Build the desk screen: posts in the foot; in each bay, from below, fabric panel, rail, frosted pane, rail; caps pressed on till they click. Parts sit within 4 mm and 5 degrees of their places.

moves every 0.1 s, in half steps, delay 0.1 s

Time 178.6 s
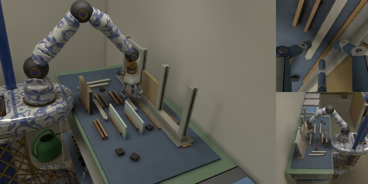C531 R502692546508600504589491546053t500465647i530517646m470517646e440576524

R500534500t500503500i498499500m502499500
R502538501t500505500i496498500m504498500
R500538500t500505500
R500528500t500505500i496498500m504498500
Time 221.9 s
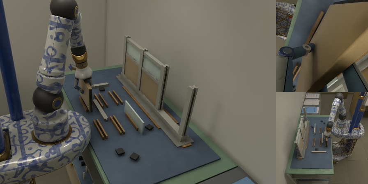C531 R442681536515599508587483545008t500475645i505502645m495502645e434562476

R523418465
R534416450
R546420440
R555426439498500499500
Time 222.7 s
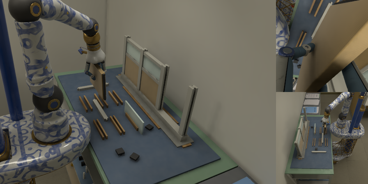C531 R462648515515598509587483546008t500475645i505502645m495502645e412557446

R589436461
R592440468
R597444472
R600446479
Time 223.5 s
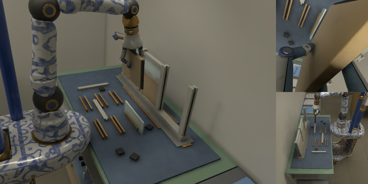C531 R504622504515598509587482546008t500475645i505502645m495502645e425557452

R604454492
R604456497
R604460497502500496500
R603468498
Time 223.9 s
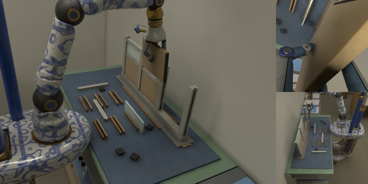C531 R527612502515598509587482546008t500475645i505502645m495502645e443560460

R602472500
R588480502
R570488501
R547494500
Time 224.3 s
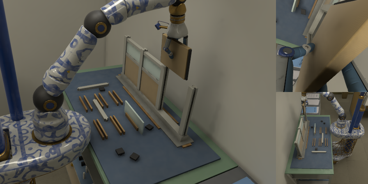C531 R548607502516598509587482546008t500475645i505502645m495502645e464571467

R531498501
R515498501
hold
hold
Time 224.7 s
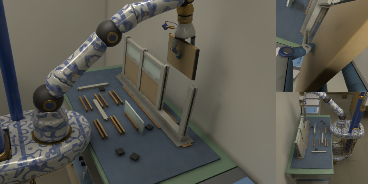C531 R554607502516598509587481546008t500475645i505502645m495502645e475580470

R500506500502500501500
R503514499502500505500
R503516499503502506500
R503518499503502506500
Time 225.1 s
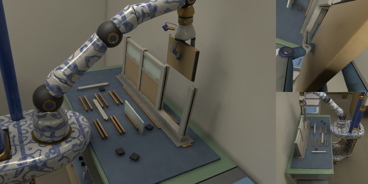C531 R554608502515598510587482546008t500475645i505502645m495502645e475580470

R500514500
R502512501499500502500
R502510501498500504500
R502510501
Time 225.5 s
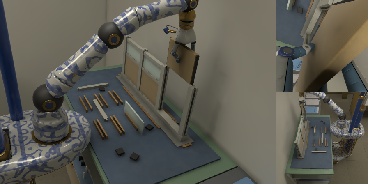C531 R554612502511599511588485545008t500475645i505502645m495502645e476581469

R504510497499500502500
R501506494
R503508495499500502500
R503510499497500501500
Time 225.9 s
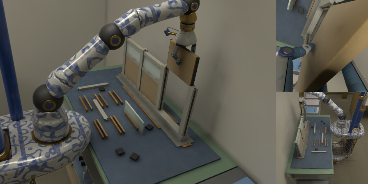C531 R555614502510599510588486545008t500475645i505502645m495502645e477582470

R500510504496500500500
R496506507496500500500
R497500505496500500500
hold
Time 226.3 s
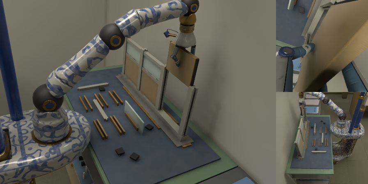C531 R555616503510599507588488546008t500475645i505502645m495502645e478583471

R500500500
hold
R500500500
R500508500
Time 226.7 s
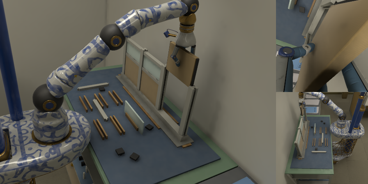C531 R555616503510599507588488546008t500475645i505502645m495502645e478583471

R497520501499500502500
R497536501496500503500
R499552502
R500566500
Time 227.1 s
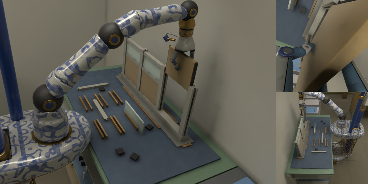C531 R555623503508600505588490546008t500475645i505502645m495502645e477582471

R498570499
R498572499
R498574499
R500572500
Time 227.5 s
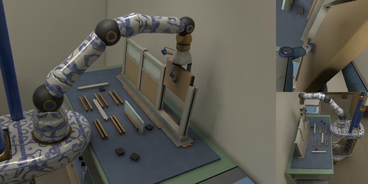C531 R555640503508600505588490546008t500475645i505502645m495502645e474579470

R500572500
R498572499
R498572499
R498572499
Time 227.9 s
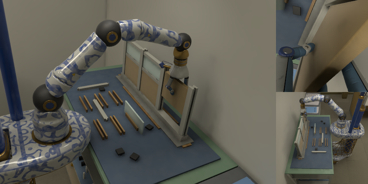C531 R555654503508600505588490546008t500475645i505502645m495502645e474580471

R500572500
R500568500
R499560497
R499542497
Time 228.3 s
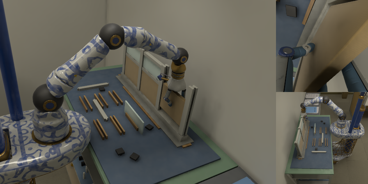C531 R555672503508600505588490546008t500475645i505502645m495502645e477583472

R500526500
R500516500
R500510500
R498504499
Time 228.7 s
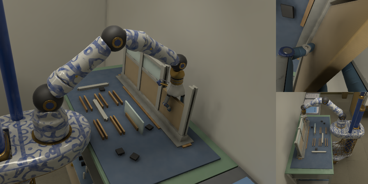C531 R555678503508600505588490546008t500475645i505502645m495502645e479585473

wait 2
R500502500t500524489i473485476m527485476
Rt500509497i490494493m510494493
R500504500t500499500i501500500m499500500
Rt500499500i501500500m499500500
Rt500498500i501500500m499500500
Rt500498500i501500500m499500500
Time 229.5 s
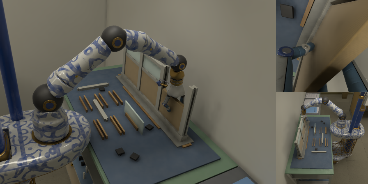C531 R555679503509600505588490546012t500472646i506504646m494504646e479585473

R498502499t500494500i506503500m494503500
Rt500486500i516509500m484509500
Rt500486501i525514500m475514500
R500496500t500499501i513508501m487508501
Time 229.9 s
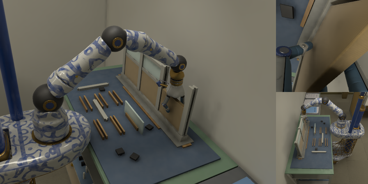C531 R554679503508600505588490546024t500466646i511506646m489506646e479585473

R500486500t500499500i509505500m491505500
R500472500t500498500i504503500m496503500
R500452500t500497500i504502500m496502500
R500434500t500499500
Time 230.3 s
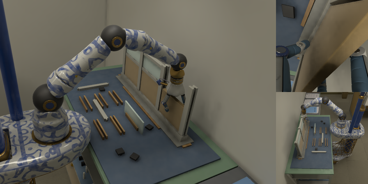C531 R554676503509600505588490546052t500460646i527516646m473516646e478584472

R498414499t500503500
R496400500t500504500
R489396499t500505500
R480396499t500505500
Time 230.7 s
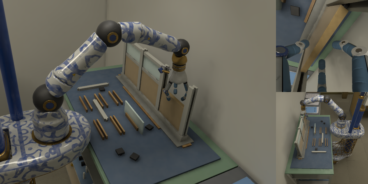C531 R554658503509599505588490546056t500461647i530517646m470517646e474579471

R464402499
R447416497499500502500
R431442497498500504500
R420468498
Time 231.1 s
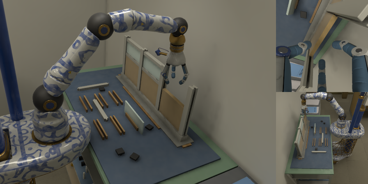C531 R546636502509599505588490546053t500465647i530517646m470517646e466572468

R411496497498500504500
R405522499
R404542501498500504500
R406554502499500506500
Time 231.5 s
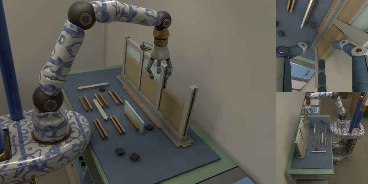C531 R527635502508600504588491546053t500465647i530517646m470517646e450563463

R408560503
R409564505498500504500
R411566509498500504500
R416568514497500505500
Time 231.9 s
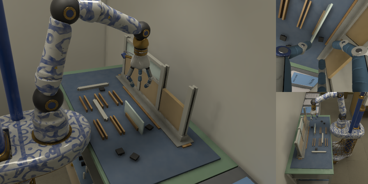C531 R506648503506600503589493546053t500465647i530517646m470517646e438559459

R418572517
R421574521498500504500
R425576526500500504500
R432578529500500504500
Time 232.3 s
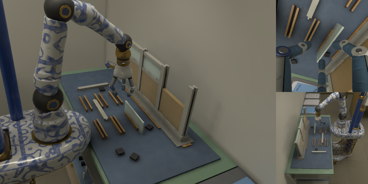C531 R487664506504600501589496546053t500465647i530517646m470517646e434558460

R437578532498500504500
R442576532498500504500
R452564531
R464550524501500503500
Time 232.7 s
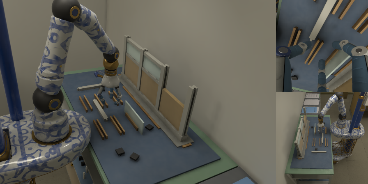C531 R473682513501600499589499546053t500466647i530517646m470517646e439561468

R477534517
R485522510
hold
hold
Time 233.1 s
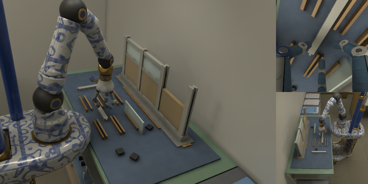C531 R467691517500600499589500546053t500466647i530517646m470517646e442563475

R500500500
hold
hold
R501506498
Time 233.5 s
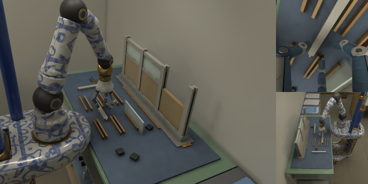C531 R467691517500600500589500546053t500466647i530517646m470517646e442564475

R501514498
R500526500
R500536500t500503500i497499500m503499500
R502542501t500505500i496498500m504498500
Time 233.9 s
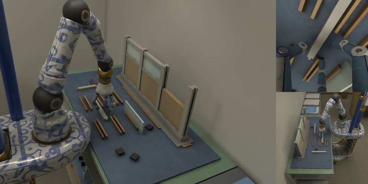C531 R467695517500600500589500546053t500466647i530517646m470517646e444565477

R502540501i496498500m504498500
R500528500t500505500i496498500m504498500
R498514499t500505500i496498500m504498500
R500506500t500500501i496498500m504498500
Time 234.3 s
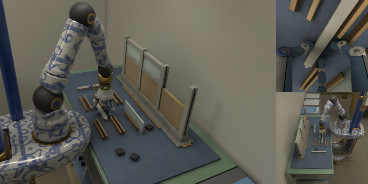C531 R467703517500600499589500546042t500471647i525515646m475515646e448569483

Rt500499500i496498500m504498500
Rt500498500i496498500m504498500
Ri496497500m504497500
Ri496497500m504497500
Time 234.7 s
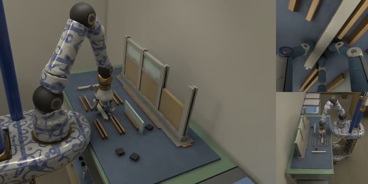C531 R467703517500600500589500546036t500471647i521512646m479512646e449569483

Ri496497500m504497500
Ri496498500m504498500
Ri496498500m504498500
Ri496498500m504498500
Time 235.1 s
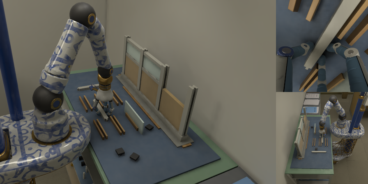C531 R467703517500600500589500546029t500471647i516509647m484509647e449569483

Ri496498500m504498500
Ri496497500m504497500
Ri496497500m505497500
Ri495497500m505497500
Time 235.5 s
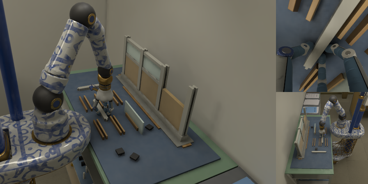C531 R467703518500600500589500546023t500471647i513507647m488507647e449569483

Ri495497500m501499500
Ri495497499
Ri494496499
Rt500503499i497498498m503498498
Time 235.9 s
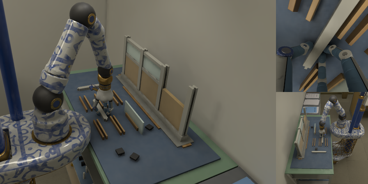C531 R467703518500600500589500546019t500470647i509506647m489506647e449569483

Rt500516494i483489487m519489488
Rt500528487i471482473m531482475
Rt500534482i466479465m534480467
hold
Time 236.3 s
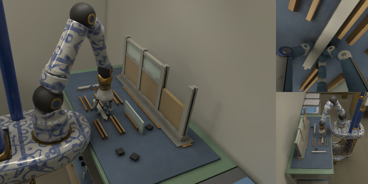C531 R467703517500600500589500546012t500472646i505504645m494504645e449569483

Rt500532483
R500496500
R500488500
R501476498
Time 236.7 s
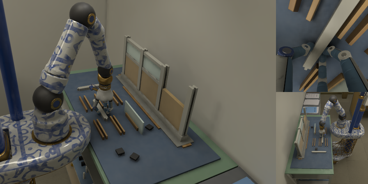C531 R467703517500600500589500546011t500473646i505505645m495505645e448569483

R505458498
R514440496
R527426492
R542420489500500500500
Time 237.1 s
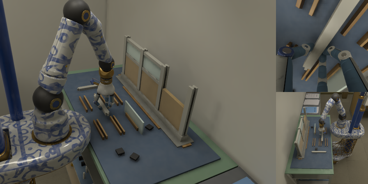C531 R469692517500600500589500546011t500473646i505505645m495505644e445565477

R559420486501500498500
R573422482
R579426479
R584428479501500498500
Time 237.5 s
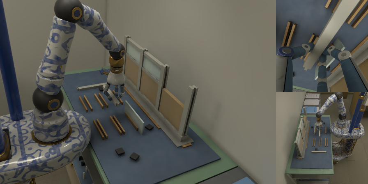C531 R483674514501600501589499546011t500473646i505505645m495505645e440561467

R586428480
R584428479499500497500
R586430480
R586430480
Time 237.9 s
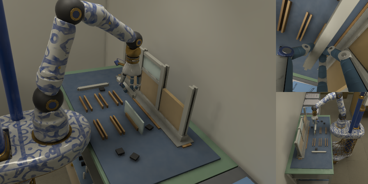C531 R502658509502600502589497546011t500473646i505505645m495505645e442560463

R584430479501500498500
R584428479502500496500
R584428479
R587430478
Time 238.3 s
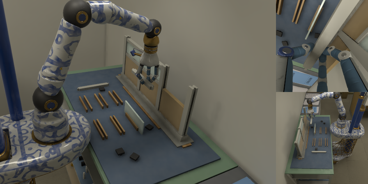C531 R521642504503600502589496546011t500473646i505505645m495505645e448562464

R588434479499500497500
R588440479500500496500
R588452479
R588464479
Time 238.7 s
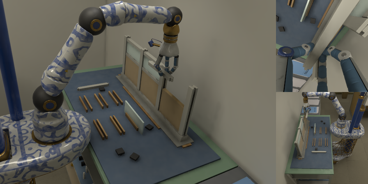C531 R540627500504600503588495546011t500473646i505505645m495505645e461568466

R580478482502500496500
R565490485
R544496490
R530500495
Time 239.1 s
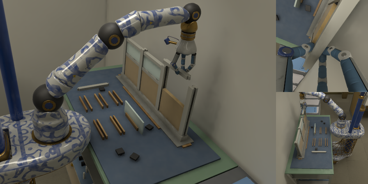C531 R556623496505600503588494546011t500473646i505505645m495505645e477581468

R514502499
hold
hold
hold
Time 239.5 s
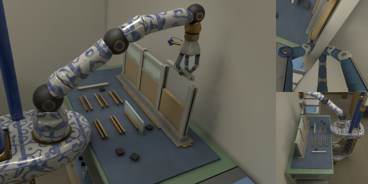C531 R559623495506600503588493546011t500473646i505505645m495505645e482586469

R499512502507500504500
R499522502511500508500
R500520500509500509500
R500516500502500505500
